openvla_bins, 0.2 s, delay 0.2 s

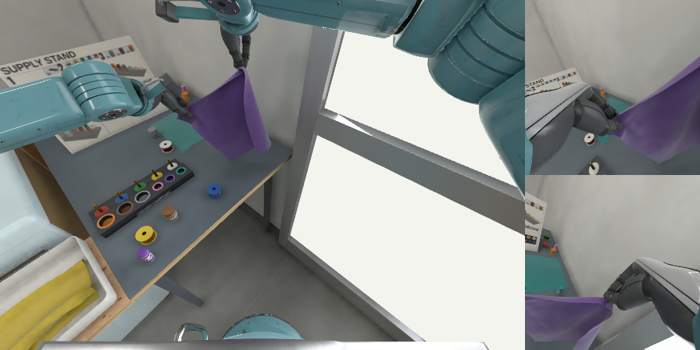R -54 -244 431, -6 39 92, 11 -91 39, 0, tips 11 50 121, 18 47 123, 3 54 125. L -195 -164 511, 41 27 87, 40 81 -43, 0, tips 14 -38 125, 20 -50 126, 5 -48 126. Base. Head 0 50. Camera 518, 0 -64 -77

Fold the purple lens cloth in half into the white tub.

127 132 126 127 128 130 0 128 128 128 128 128 128 128 128 128 121 128 113 125 115 139 0 128 128 128 128 128 128 128 128 128 128 128 128 128 128
